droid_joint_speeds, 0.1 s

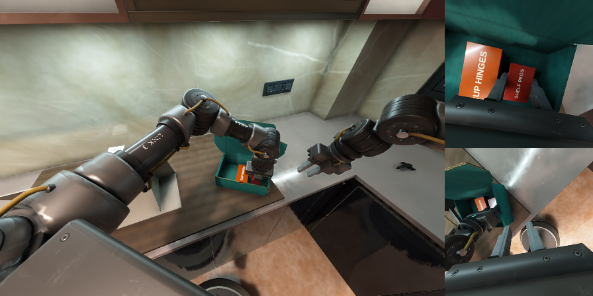R joints 104 30 -101 102 -61 10 -20, 560 -120 191, 12 35 -93, 11 -93 -34, 30. L joints 94 0 -117 84 -64 -13 2, 593 44 38, 34 4 -94, 13 -99 0, 43. Torso joints 771. Base. Head 22 42. Camera 128 32 614, 69 28 -67, 37 -93 0

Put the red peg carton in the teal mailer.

[0.00, -0.01, 0.00, 0.00, 0.00, 0.00, 0.01, 0.73, -0.01, 0.02, -0.01, 0.00, 0.01, -0.01, -0.02, 0.63, 0.000, 0.000, 0.000, 0.00, 0.00, 0.00]
